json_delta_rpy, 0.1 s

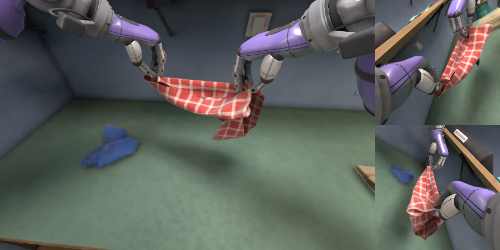R 486 -74 337, 24 1 -97, 59 79 16, 0, tips 15 40 124, 21 56 126, 4 55 124, -13 52 122. L 536 150 337, 23 -7 -97, -63 75 -20, 0, tips 16 -45 122, 21 -58 125, 4 -59 125, -13 -53 121. Base. Head 8 42. Camera 177 12 495, 74 10 -67, 14 -99 0

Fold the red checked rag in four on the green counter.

{}
